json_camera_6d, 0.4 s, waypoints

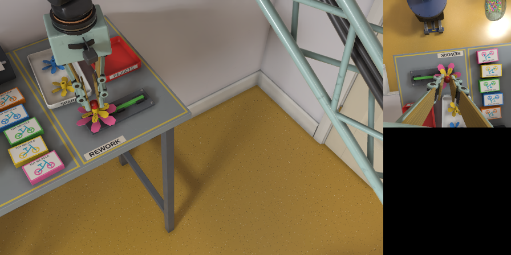R -244 -71 1033, -4 61 79, -94 26 -24, 20. Camera 871, 3 -61 -79
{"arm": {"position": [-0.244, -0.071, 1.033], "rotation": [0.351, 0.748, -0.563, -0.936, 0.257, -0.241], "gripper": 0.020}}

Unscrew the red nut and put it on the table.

{"arm": {"position": [-0.244, -0.071, 1.033], "rotation": [0.846, 0.439, -0.303, -0.533, 0.662, -0.528], "gripper": 0.012}}
